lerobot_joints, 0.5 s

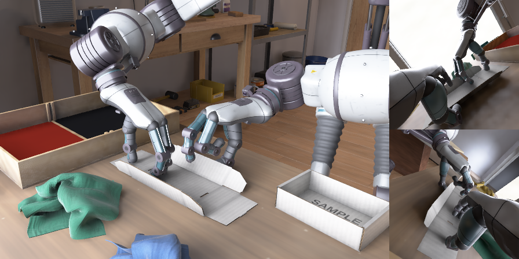R joints 35 58 -18 96 91 -71 -64, 601 -415 22, 2 0 -100, 30 95 0, 64, tips 21 16 153, 30 100 155, 6 100 154. L joints 81 11 -102 104 -13 -69 90, 587 -287 36, 44 -24 -87, -75 43 -50, 36, tips 23 -19 141, 23 -97 142, 8 -54 93. Torso joints 484. Camera 1245 -22 401, -85 -37 -38, -40 92 0
{"right_j1.pos": 35.2, "right_j2.pos": 57.9, "right_j3.pos": -18.0, "right_j4.pos": 95.5, "right_j5.pos": 91.2, "right_j6.pos": -71.1, "right_j7.pos": -64.2, "right_grip.pos": 54, "right_thumb_x.pos": 20.8, "right_thumb_y.pos": 15.6, "right_thumb_z.pos": 153.2, "right_index_x.pos": 30.4, "right_index_y.pos": 99.9, "right_index_z.pos": 154.6, "right_middle_x.pos": 5.7, "right_middle_y.pos": 99.8, "right_middle_z.pos": 153.9, "left_j1.pos": 80.8, "left_j2.pos": 10.8, "left_j3.pos": -102.4, "left_j4.pos": 104.5, "left_j5.pos": -13.4, "left_j6.pos": -68.8, "left_j7.pos": 89.8, "left_grip.pos": 31, "left_thumb_x.pos": 22.7, "left_thumb_y.pos": -18.8, "left_thumb_z.pos": 140.9, "left_index_x.pos": 23.1, "left_index_y.pos": -97.1, "left_index_z.pos": 141.9, "left_middle_x.pos": 8.1, "left_middle_y.pos": -54.2, "left_middle_z.pos": 92.6, "t1.pos": 483.6}

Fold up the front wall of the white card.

{"right_j1.pos": 35.6, "right_j2.pos": 57.4, "right_j3.pos": -19.5, "right_j4.pos": 95.2, "right_j5.pos": 88.8, "right_j6.pos": -71.0, "right_j7.pos": -64.0, "right_grip.pos": 53, "right_thumb_x.pos": 21.6, "right_thumb_y.pos": 19.7, "right_thumb_z.pos": 153.2, "right_index_x.pos": 31.1, "right_index_y.pos": 105.0, "right_index_z.pos": 154.7, "right_middle_x.pos": 5.8, "right_middle_y.pos": 99.9, "right_middle_z.pos": 153.9, "left_j1.pos": 83.4, "left_j2.pos": 9.5, "left_j3.pos": -100.6, "left_j4.pos": 100.7, "left_j5.pos": -8.3, "left_j6.pos": -65.1, "left_j7.pos": 88.0, "left_grip.pos": 30, "left_thumb_x.pos": 22.6, "left_thumb_y.pos": -19.4, "left_thumb_z.pos": 140.8, "left_index_x.pos": 23.5, "left_index_y.pos": -97.0, "left_index_z.pos": 142.0, "left_middle_x.pos": 8.1, "left_middle_y.pos": -54.8, "left_middle_z.pos": 93.3, "t1.pos": 481.4}
